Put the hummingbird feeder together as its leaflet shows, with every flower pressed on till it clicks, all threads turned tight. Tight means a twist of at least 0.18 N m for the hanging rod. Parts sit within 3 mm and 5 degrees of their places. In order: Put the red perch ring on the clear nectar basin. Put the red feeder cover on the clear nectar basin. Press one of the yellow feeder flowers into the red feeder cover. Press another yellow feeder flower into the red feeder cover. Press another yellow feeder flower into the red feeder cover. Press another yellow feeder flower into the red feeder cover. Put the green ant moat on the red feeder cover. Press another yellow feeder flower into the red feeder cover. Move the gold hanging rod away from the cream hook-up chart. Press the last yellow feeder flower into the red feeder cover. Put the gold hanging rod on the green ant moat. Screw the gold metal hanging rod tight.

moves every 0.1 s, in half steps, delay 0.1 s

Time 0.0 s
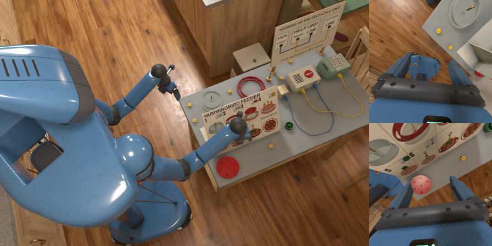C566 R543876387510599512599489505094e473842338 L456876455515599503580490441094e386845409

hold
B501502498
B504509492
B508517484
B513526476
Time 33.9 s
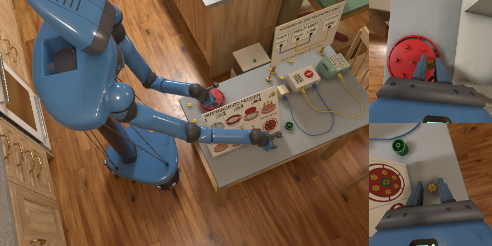C566 R594917396553583516530500404038e483861391 L517912460547587517534501406024e422886485

L498516501
L498516501
L498520501498500501500
L498522501
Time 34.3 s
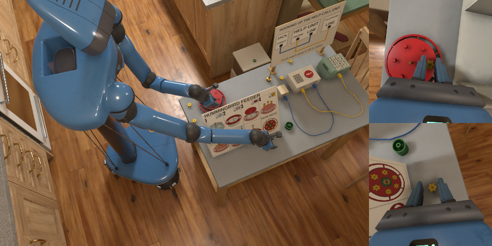C566 R594917396553583516530500404038e483861391 L517914460548586517534500406024e421886486

L498522501
hold
L498516501
L498510501
L498500501
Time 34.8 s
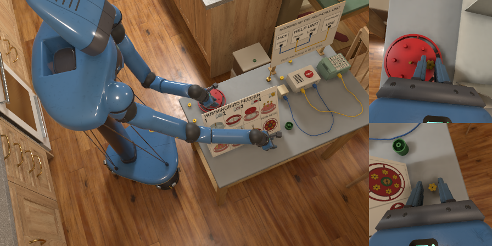C566 R594917396553583516530500404038e483861391 L517914460548586517534499406024e421886486

L498492501
L500488500
hold
hold
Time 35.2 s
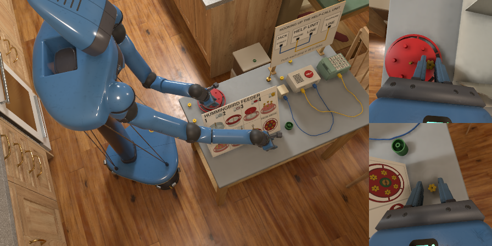C566 R594917396553583516530500404038e483861391 L517913460547587517534500406024e422886485

hold
hold
L505500504500484500500
L507500507500470500500
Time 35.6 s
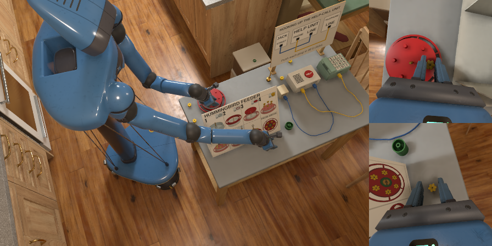C566 R594917396553583516530500404038e483861391 L518913461545587520542500409024e423885485

L510500508502466499500
L511500509502464499500
L510500510500464500500
L508500511500464500500
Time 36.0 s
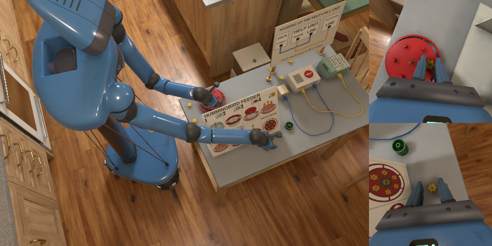C566 R594917396553583516530500404038e483861391 L520913462539587531562500421024e429882481

L506500513500466500500
L505500511500468500500
L503500508500480500500
hold
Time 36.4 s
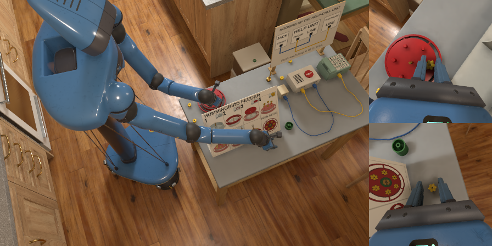C566 R594917396553583516530500404038e483861391 L521913465531587539578500437024e434879479

hold
hold
R500508500 L499502498
R501518497 L499506498
R501524497
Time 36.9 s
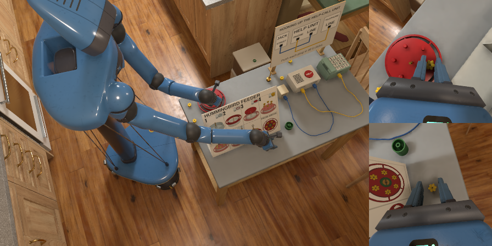C566 R594919396553583516530500404038e484860391 L521914465531587539578500437024e434879479

R502524499 L500502500
R500522500
R500518500
R500510500
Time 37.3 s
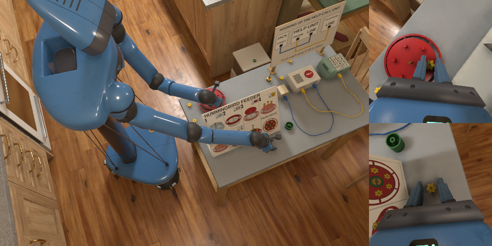C566 R594924396553583516530500405038e485859391 L521914465532587539578500437024e434879479

hold
hold
R500500500500500500462 L500502500501500502510
L500502500501500502507
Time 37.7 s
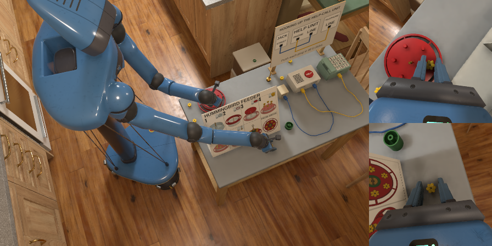C566 R594925396553583516530500405038e485859391 L521914465531586539578500437024e434879479

R500500500
hold
hold
hold
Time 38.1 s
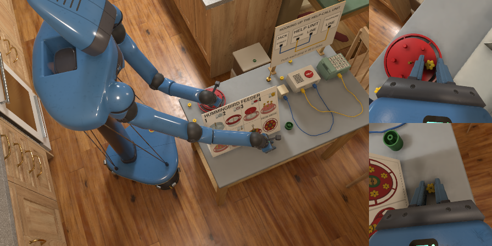C566 R594925396553583516530500404024e485859391 L521914465531587539578501437031e434879479

hold
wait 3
R500486500 L500486500
R500468500 L498470501
R500444500 L497448507499504498500
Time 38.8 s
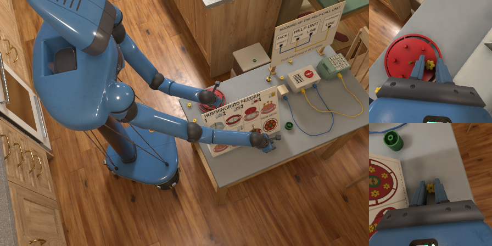C566 R594921396553583516530500404023e484860391 L521911465531587539578501437031e434879478

R500420500 L494432516500510500507
R498404501 L485442535500520500500
R498398501 L473462553500530500500
R496394501 L459482563499534503500
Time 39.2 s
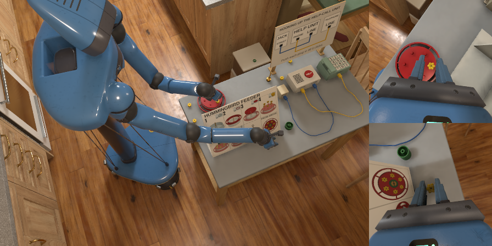C566 R594904396554583516530500404023e483861391 L519900470536587535570500428031e430882483

R491394501502498499500 L447496561499534503500
R478398503502492496500 L436504555500534500500
R463402503504486495500 L428508547500534500500
R446410506506482491500 L423514536499534503500
